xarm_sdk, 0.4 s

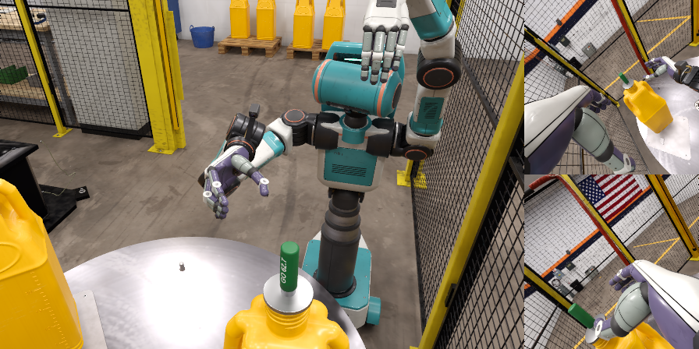R 732 -166 839, 70 69 -17, 71 -71 2, 65, tips 15 8 122, 21 88 123, 4 87 123, -13 88 119, -28 89 104. L 496 19 1014, 0 0 -100, -100 0 0, 93, tips 15 10 122, 21 -103 119, 4 -105 123, -13 -106 119, -28 -101 98. Camera 1258 17 1249, -81 -23 -55, -27 96 -1
right.set_servo_cartesian([731.5, -166.0, 838.7, 171.9, -79.9, 53.0])
right.set_gripper_position(589)
right.move_thumb(15.2, 7.9, 122.0)
right.move_index(21.3, 87.7, 122.7)
right.move_middle(4.2, 87.1, 123.2)
right.move_ring(-12.8, 88.2, 119.3)
right.move_little(-27.8, 88.6, 104.4)
left.set_servo_cartesian([495.8, 18.6, 1013.6, 179.9, 0.0, -90.0])
left.set_gripper_position(850)
left.move_thumb(15.0, 9.7, 122.0)
left.move_index(21.3, -103.4, 119.1)
left.move_middle(4.0, -104.9, 122.9)
left.move_ring(-12.6, -105.6, 119.4)
left.move_little(-28.4, -101.5, 98.4)

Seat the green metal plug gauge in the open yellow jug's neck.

right.set_servo_cartesian([729.9, -166.9, 839.9, 171.7, -80.0, 53.2])
right.set_gripper_position(593)
right.move_thumb(15.0, 7.9, 121.9)
right.move_index(21.4, 88.4, 122.7)
right.move_middle(4.2, 87.9, 123.2)
right.move_ring(-12.8, 88.4, 119.3)
right.move_little(-27.6, 88.7, 104.2)
left.set_servo_cartesian([494.6, 18.3, 1014.1, 179.9, 0.0, -90.1])
